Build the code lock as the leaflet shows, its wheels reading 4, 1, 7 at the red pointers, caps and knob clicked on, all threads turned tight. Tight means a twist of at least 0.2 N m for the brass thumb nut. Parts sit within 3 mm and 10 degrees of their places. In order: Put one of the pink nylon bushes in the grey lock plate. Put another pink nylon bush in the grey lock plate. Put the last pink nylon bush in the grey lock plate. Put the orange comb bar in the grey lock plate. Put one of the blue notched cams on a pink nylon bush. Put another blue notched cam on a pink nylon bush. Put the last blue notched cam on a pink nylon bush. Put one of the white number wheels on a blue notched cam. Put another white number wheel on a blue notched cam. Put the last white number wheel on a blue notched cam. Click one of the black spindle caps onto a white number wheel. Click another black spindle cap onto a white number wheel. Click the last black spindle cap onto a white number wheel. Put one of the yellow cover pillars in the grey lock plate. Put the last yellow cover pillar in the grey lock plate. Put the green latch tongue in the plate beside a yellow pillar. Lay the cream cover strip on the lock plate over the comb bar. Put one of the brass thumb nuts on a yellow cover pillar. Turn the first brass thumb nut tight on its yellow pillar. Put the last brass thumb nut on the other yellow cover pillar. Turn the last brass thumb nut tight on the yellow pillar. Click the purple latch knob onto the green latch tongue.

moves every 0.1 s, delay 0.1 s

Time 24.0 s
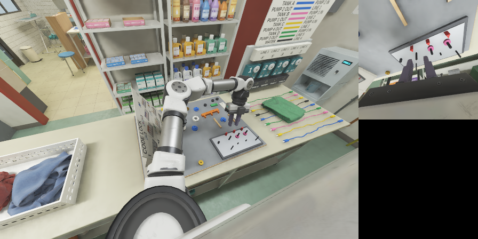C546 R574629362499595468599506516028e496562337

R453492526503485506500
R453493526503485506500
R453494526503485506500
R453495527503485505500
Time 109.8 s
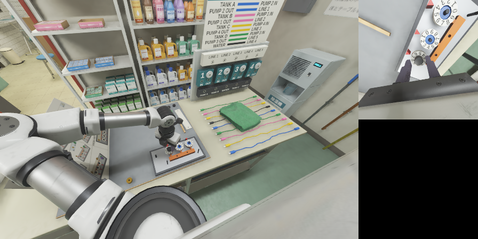C546 R486638332500600500587500451037e415551286

R497490547502498499500e503517518
R496498556503497499500
R496500557504497499500
R496500557504497499500
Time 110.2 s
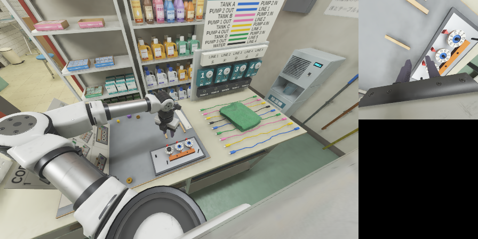C546 R485634352502600504589500455037e416555291

R496500558504497499500
R496500558504497499500
R496500558504497499500
R497500557504497499500
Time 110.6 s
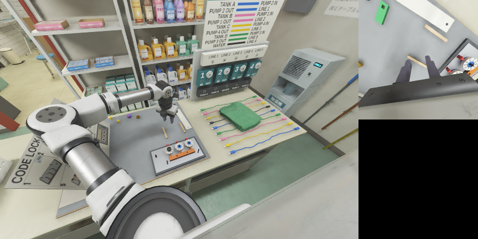C546 R484633376504600508591500459037e423559302

R497500558504497499500
R496500558505497499500
R496500558505497499500
R496499558504498499500
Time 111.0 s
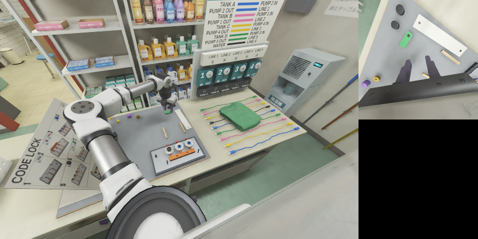C546 R482633400505599513593500463037e432564314

R496500558504498499500
R497506555504497499500
R497514548504497499500
R498524530
